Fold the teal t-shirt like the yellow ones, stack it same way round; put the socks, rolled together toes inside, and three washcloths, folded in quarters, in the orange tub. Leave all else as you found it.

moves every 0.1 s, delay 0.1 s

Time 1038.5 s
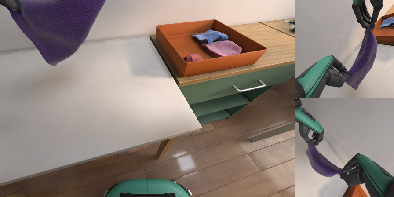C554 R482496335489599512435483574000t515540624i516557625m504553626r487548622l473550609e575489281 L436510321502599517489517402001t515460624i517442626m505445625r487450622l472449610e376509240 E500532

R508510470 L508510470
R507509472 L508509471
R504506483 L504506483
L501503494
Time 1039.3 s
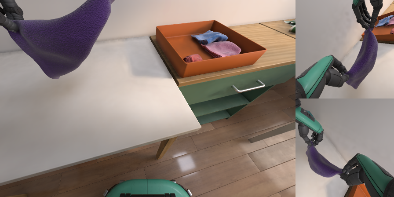C553 R485501324489599513435483574000t515540624i516557625m504553626r487548622l473550609e582490279 L439514310502598518489518402001t515460624i517442626m505445625r487450622l472449610e374513235 E500532

hold
hold
hold
hold
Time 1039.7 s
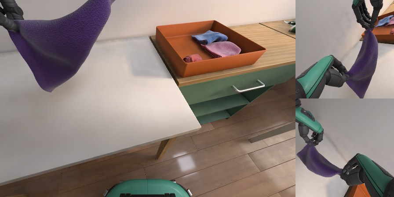C553 R485501324489599513435483574000t515540624i516557625m504553626r487548622l473550609e582490279 L439514310502598518489518402001t515460624i517442626m505445625r487450622l472449610e374513235 E500532

hold
hold
hold
hold
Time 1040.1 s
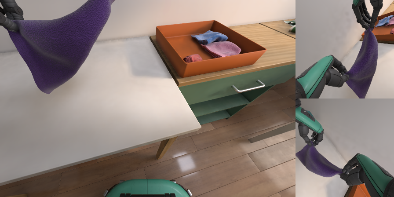C553 R485501324489599513435483574000t515540624i516557625m504553626r487548622l473550609e582490279 L439514310502598518489518402001t515460624i517442626m505445625r487450622l472449610e374513235 E500532

hold
hold
hold
hold
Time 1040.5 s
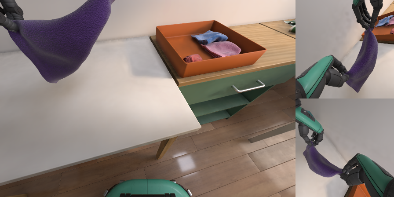C553 R485501324489599513435483574000t515540624i516557625m504553626r487548622l473550609e582490279 L439514310502598518489518402001t515460624i517442626m505445625r487450622l472449610e374513235 E500532

hold
hold
hold
hold
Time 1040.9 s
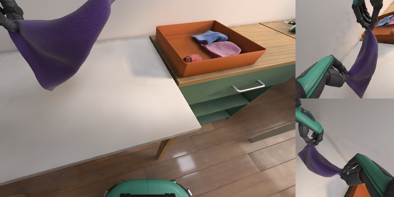C553 R485501324489599513435483574000t515540624i516557625m504553626r487548622l473550609e582490279 L439514310502598518489518402001t515460624i517442626m505445625r487450622l472449610e374513235 E500532

hold
hold
hold
hold
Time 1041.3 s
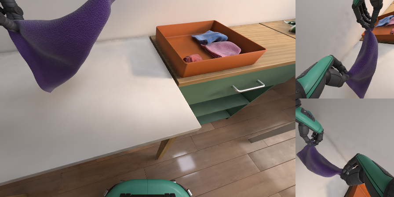C553 R485501324489599513435483574000t515540624i516557625m504553626r487548622l473550609e582490279 L439514310502598518489518402001t515460624i517442626m505445625r487450622l472449610e374513235 E500532

hold
hold
hold
hold
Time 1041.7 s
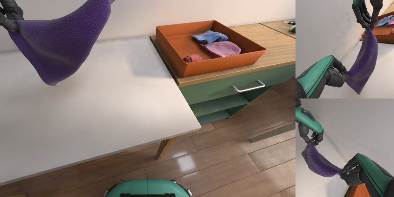C553 R485501324489599513435483574000t515540624i516557625m504553626r487548622l473550609e582490279 L439514310502598518489518402001t515460624i517442626m505445625r487450622l472449610e374513235 E500532

hold
hold
hold
hold
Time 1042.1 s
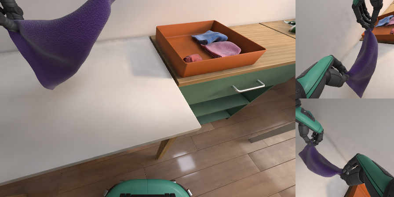C553 R485501324489599513435483574000t515540624i516557625m504553626r487548622l473550609e582490279 L439514310502598518489518402001t515460624i517442626m505445625r487450622l472449610e374513235 E500532

hold
hold
hold
hold
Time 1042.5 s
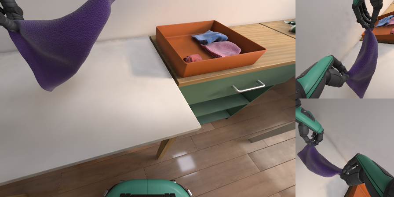C553 R485501324489599513435483574000t515540624i516557625m504553626r487548622l473550609e582490279 L439514310502598518489518402001t515460624i517442626m505445625r487450622l472449610e374513235 E500532

hold
hold
hold
R499504501 L500503501
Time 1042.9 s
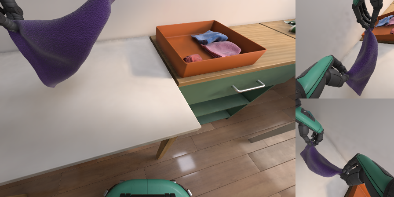C553 R485501324489599513435483574000t515540624i516557625m504553626r487548622l473550609e582490279 L439514310502598518489518402001t515460624i517442626m505445625r487450622l472449610e374513235 E500532

R499509503 L500508502499500500500
R499512505499500500500 L499511504
R498513506 L499512505499500500500
R498513507499500499500e499503502 L498512506499500500500
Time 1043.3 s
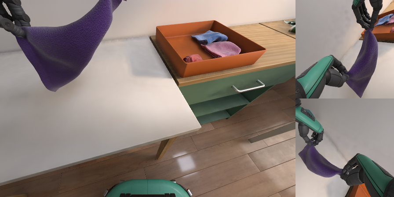C553 R484505326489599512435483574000t515540624i516557625m504553626r487548622l473550609e583491280 L439518311502599517489517402001t515460624i517442626m505445625r487450622l472449610e374514234 E500532

R498514508e498502502 L498513507499500500500
R498513510500499499500 L498513509499500500500
R497514512 L498512511
R497514515500499500500 L497512513
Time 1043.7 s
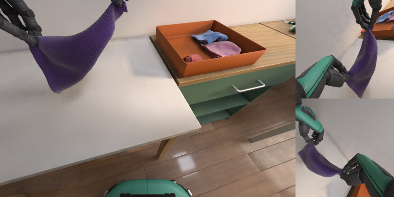C553 R483511329490599511434485574000t515540624i516557625m504553626r487548622l473550609e582493281 L438524315502599515489515402001t515460624i517442626m505445625r487450622l472449610e374515235 E500532

R497513517499499500500 L496512515499500501500
R496512517499498500500 L496512516
R496512517 L496510516
R496511518500499500500 L496509516
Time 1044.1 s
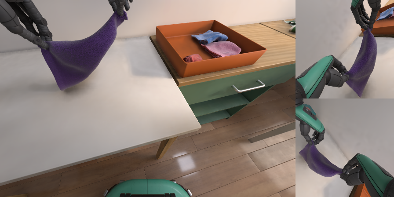C554 R482516336490599510433486572000t515540624i516557625m504553626r487548622l473550609e579497284 L437528321501599514488514402001t515460624i517442626m505445625r487450622l472449610e374515236 E500532

R496511518 L496509516
R496510518501499500500 L496509516
R497509518501499500500e492504504 L496508516
R496508518500499500500e490502504 L497507516
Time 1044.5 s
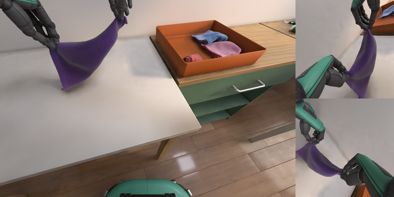C554 R480521345490599510431486571000t515540624i516557625m504553626r487548622l473550609e576500287 L435533329501599514488514402001t515460624i517442626m505445625r487450622l472449610e375515239 E500532

R496507517 L496506516
R496506516500499500500 L497505515
R497507516 L497506514
R497505515 L497504514e502501508
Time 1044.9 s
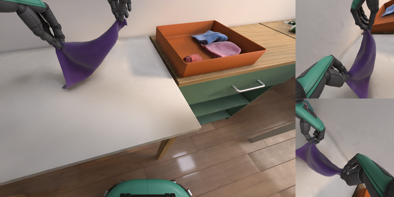C553 R478525352490599509430487570000t515540624i516557625m504553626r487548622l473550609e571502289 L433536336501599514488514402001t515460624i517442626m505445625r487450622l472449610e376514242 E500532

R497504514501499500500 L497503512
R497503512 L498502511
R498502510 L498502509
L499501505
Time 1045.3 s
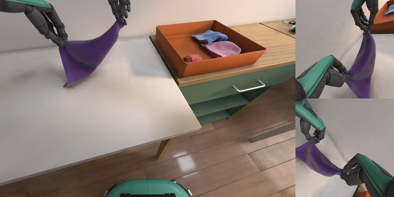C554 R477527358490599509429486569000t515540624i516557625m504553626r487548622l473550609e567504290 L432537341501599514488514402001t515460624i517442626m505445625r487450622l472449610e377514245 E500532

R500500501
R500499500
hold
hold
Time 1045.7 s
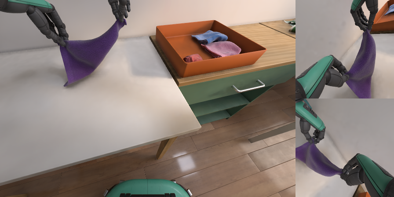C554 R477527359490599510429486569000t515540624i516557625m504553626r487548622l473550609e566504291 L432538342501599514488514402001t515460624i517442626m505445625r487450622l472449610e377513246 E500532

hold
R499500503 L500501504
R499501507 L499502508
R499503510500499500500 L498503511
R498505511 L498504513
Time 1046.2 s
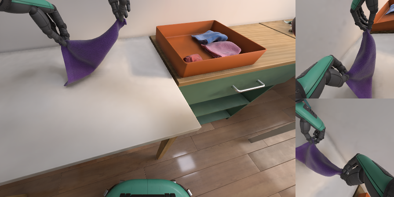C553 R477528361490599510429486569000t515540624i516557625m504553626r487548622l473550609e564505291 L432538344501599514488514402001t515460624i517442626m505445625r487450622l472449610e378513247 E500532

R499505512500499500500 L498505514
R499506512 L498506514
R499508512500499500500 L499507514
R499510511 L499508515500499499500
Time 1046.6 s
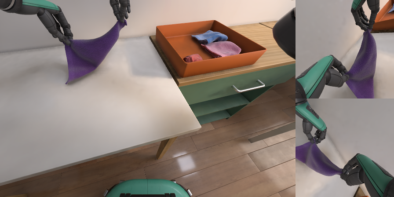C554 R476530366490599509428486569000t515540624i516557625m504553626r487548622l473550609e560507292 L431540350501599514488514402001t515460624i517442626m505445625r487450622l472449610e379512250 E500532

R500510510501499500500 L498509515
R501511510501499500500 L498510515
R501513508500499500500 L499511515
R502515507500498500500 L500512515
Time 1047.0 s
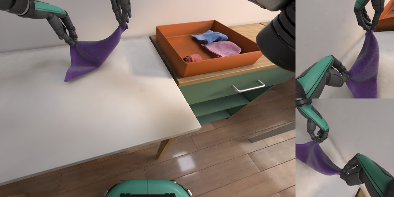C554 R476535371490599509427486567000t515540624i516557625m504553626r487548622l473550609e557510293 L430545357502599513489513401001t515460624i517442626m505445625r487450622l472449610e381512254 E500532

R503517506500497500500 L500514514e504504510
R503519505e501508502 L500515512e504506509
R503519500500498500500e506506502 L501515505
R503516495499497499500 L502512496499500500500
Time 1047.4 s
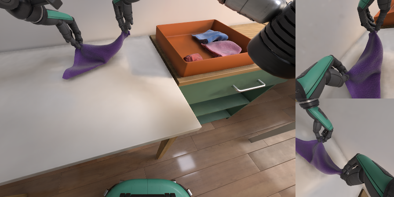C554 R477542373490599509425486565000t515540624i516557625m504553626r487548622l473550609e556514293 L430550362502599513489513401001t515460624i517442626m505445625r487450622l472449610e383512258 E500532

R504515489498497498500 L503511488498500501500
R503513485499497498500 L504510485497500501500
R504511485499498498500 L504509485497500500500
R504510486498499498500 L504508485497500500500
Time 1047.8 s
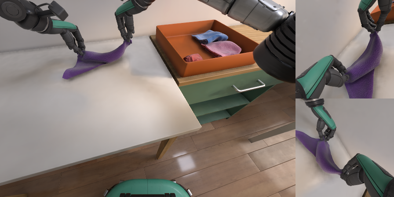C554 R478549369491599507422489562000t515540624i516557625m504552626r487548622l473550609e561516294 L432556359501599511489511401001t515460624i517442626m505445625r487450622l472449610e382514257 E500532

R504508486498499498500 L503507486497500500500
R504507487498498498500 L503506486497500500500
R503506487 L504505486497500500500
R503505488499499499500 L504504487
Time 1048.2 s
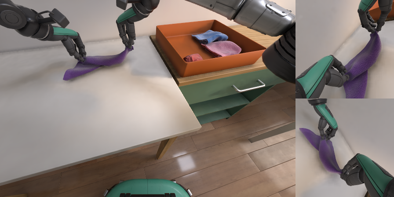C554 R480553363494600504421493560000t515540624i516557625m504552626r487548622l473550609e566517293 L433559352501600506489506401001t515460624i517442626m505445625r487450622l472449610e381515255 E500532

R503503489499499499500 L503503488498500500500
R502502491499499499500 L502503489497500501500
R501501494
L501501498
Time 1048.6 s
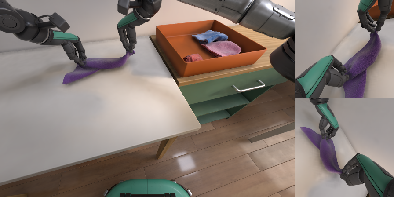C554 R481554358495600503420494559000t515540624i516557625m504552626r487548622l473550609e570518293 L434561347500600503489503401001t515460624i517442626m505446625r487450622l472449610e380515253 E500532

R500500500
hold
Lt504468483r500499500l500499500
Lt502483492i503509496m499498499r499489502l497490502
L500499499t500516502i503485502m499478502r499470503l496474502
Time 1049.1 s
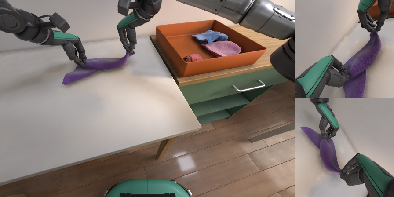C554 R481555358495600503420495559000t515540624i516557625m504552626r487548622l473550609e570518293 L434561347500600503489503401001t515460624i517442626m505446625r487450622l472448610e380515253 E500532

Lt499538501i501469501m499466501r498459500l499463499
Lt499543500i502464499m500464500r501469498l502471497
Li502469496m500478498l502484496
Lt500512498i502489498r502493498l503491497
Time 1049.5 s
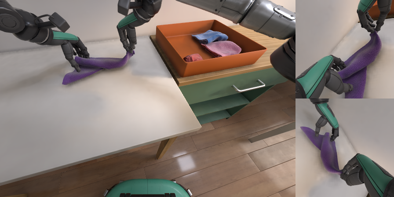C554 R481555358495600503420495559000t515540624i516557625m504552626r487548622l473550609e570518293 L434561347500600503489503401060t515490626i519415627m504414627r486412623l469413610e380515253 E500532

Lt500502500i501500500
Li500504501
Lm500501500
L500499500
L500498500
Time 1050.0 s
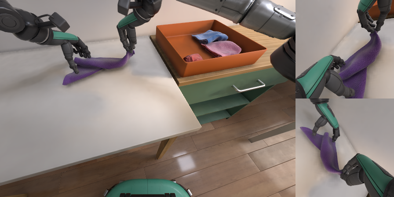C554 R481555358495600503420494559000t515540624i516557625m504552626r487548622l473550609e570518293 L434561347500600503489503401081t515501625i521405625m504405625r488405621l473406607e380515253 E500532

hold
L501498500
hold
L500497500
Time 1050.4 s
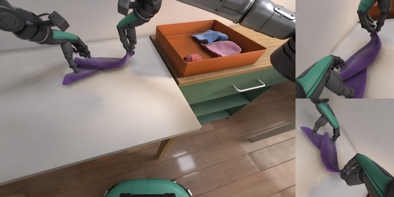C554 R481555358495600503420494559000t515540624i516557625m504552626r487548622l473550609e570518293 L434560347500600503489503401081t515501625i521405625m504406625r488405621l473406607e380515253 E500532

L499496499
L500496499
L500496499
L500496500
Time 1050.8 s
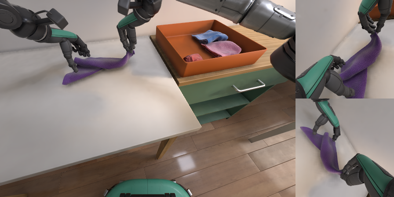C554 R481555358495600503420495559000t515540624i516557625m504552626r487548622l473550609e570518293 L434559347500600503489503401081t515501625i521405625m504406625r488405621l473406607e380514253 E500532

L500496500
L500496500
L500496500
hold
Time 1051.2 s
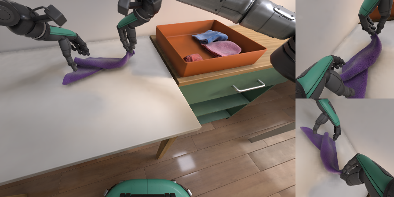C554 R481555358495600503420495559000t515540624i516557625m504552626r487548622l473550609e570518293 L434558347500600503489503401081t515501625i521405625m504406625r488405621l473406607e380514253 E500532

hold
hold
L499492500500501500500
L497483500
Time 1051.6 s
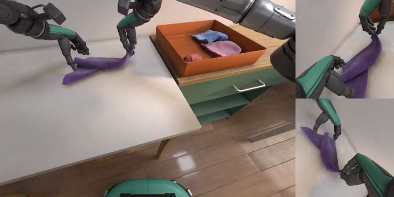C554 R481555358495600503420495559000t515540624i516557625m504552626r487548622l473550609e570518293 L434557347500600503489503401081t515501625i521405625m504406625r488405621l473406607e380514253 E500532

L495478500500502500500
L493479501500503500500
L491481502500507500500e499501499
L488485502500511500500
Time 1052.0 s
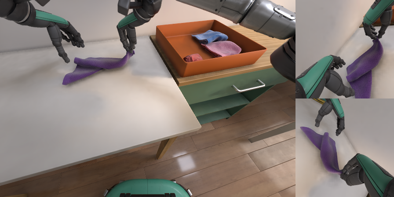C554 R481555358495600503420494559000t515540624i516557625m504552626r487548622l473550609e570518293 L432548347501600503485503401081t515501625i521405625m504406625r488405621l473406607e380512252 E500532

L485487502500514500500
L482488502500515501500
L480489502500515501500
L478491502499515500500
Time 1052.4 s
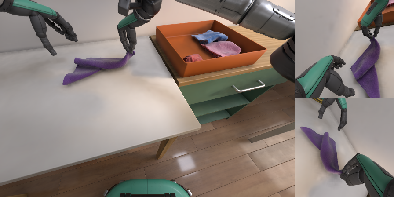C554 R481555358495600503420494559000t515540624i516557625m504552626r487548622l473550609e570518293 L426543348501600502467502406081t515501625i521405625m504406625r488405621l473406607e379513251 E500532

L477494503499514500500
L477496503500513501500
L479497502500511501500
L482498502500509500500
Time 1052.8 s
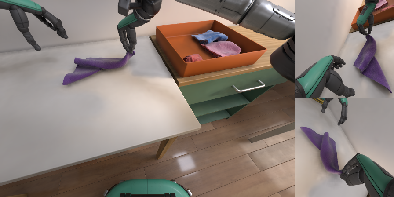C554 R481555358495600503420494559000t515540624i516557625m504552626r487548622l473550609e570518293 L417541349501600501448501415081t515501625i521405625m504406625r488405621l473406607e379513251 E500532

L490499501
hold
L500499499500500501500
hold
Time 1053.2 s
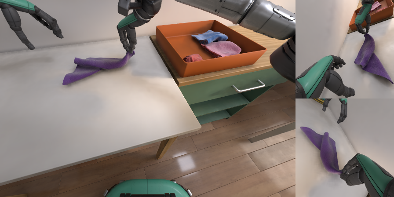C554 R481555358495600503420495559000t515540624i516557625m504552626r487548622l473550609e570518293 L412540350501600501441501419081t515501625i521405625m504406625r488405621l473406607e380513252 E500532

L500500500500501500500t500499500i500503500m500503500r500503500l500503501
L499503500502502498500t500493500i500509500m500509500r500509500l500509502
L498505499504504496500t500489500i500513500m500512500r500513500l500512501
L496506499506506494500t500490500i500513500m500512500r500513500l499510500
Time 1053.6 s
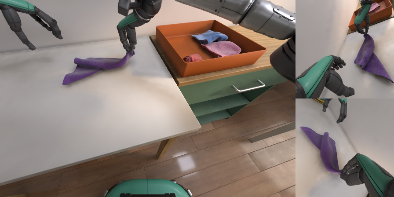C554 R481555358495600503420494559000t515540624i516557625m504552626r487548622l473550609e570518293 L412540350501600502439502420075t515499625i521409625m504409625r488408621l473411609e379514252 E500532

L496507500508508493500t500490500i500512500m500512500r500512500
L496509500509509493500t500491500i500505500m500505500r500505500l499501499
L496509500509509492500t500491500i500505500m500505500r500504500l500502500
L497510501509509491500t500494499i500505499
